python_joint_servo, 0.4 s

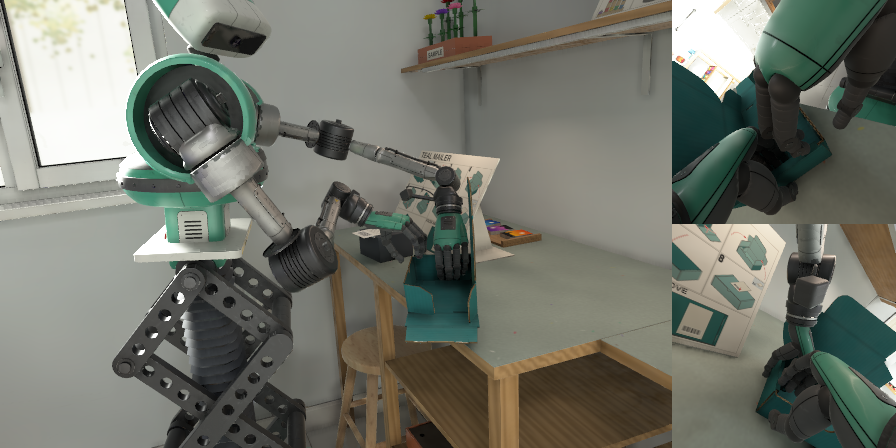R joints 33 -2 -72 93 -30 -98 83, 430 100 70, 32 -6 -94, 90 -29 33, 34, tips 15 23 124, 21 74 125, 4 71 125, -12 71 122, -28 73 109. L joints 77 26 -96 65 112 -63 -80, 506 76 25, 5 13 -99, 32 94 14, 22, tips 15 -28 124, 21 -65 125, 4 -65 125, -12 -66 122, -28 -68 109. Torso joints 287. Base. Camera 180 -1002 422, 7 97 -23, 99 -9 -9
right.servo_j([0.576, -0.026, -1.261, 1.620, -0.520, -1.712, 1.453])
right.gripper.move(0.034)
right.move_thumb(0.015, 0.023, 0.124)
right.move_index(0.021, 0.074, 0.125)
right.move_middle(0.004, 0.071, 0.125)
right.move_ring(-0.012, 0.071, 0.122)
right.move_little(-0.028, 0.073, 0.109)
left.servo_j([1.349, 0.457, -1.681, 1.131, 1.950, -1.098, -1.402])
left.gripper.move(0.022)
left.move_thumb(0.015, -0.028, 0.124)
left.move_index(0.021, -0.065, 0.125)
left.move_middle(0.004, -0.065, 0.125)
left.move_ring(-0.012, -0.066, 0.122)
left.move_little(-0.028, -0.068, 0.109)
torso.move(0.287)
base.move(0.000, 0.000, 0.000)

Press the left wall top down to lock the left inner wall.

right.servo_j([0.560, -0.022, -1.252, 1.595, -0.476, -1.695, 1.444])
right.gripper.move(0.019)
right.move_thumb(0.015, 0.024, 0.125)
right.move_index(0.020, 0.043, 0.116)
left.servo_j([1.382, 0.516, -1.627, 1.195, 1.986, -1.156, -1.391])
left.gripper.move(0.024)
left.move_thumb(0.014, -0.028, 0.124)
left.move_index(0.021, -0.066, 0.125)
left.move_middle(0.004, -0.066, 0.125)
left.move_ring(-0.012, -0.067, 0.122)
left.move_little(-0.028, -0.069, 0.109)
torso.move(0.286)
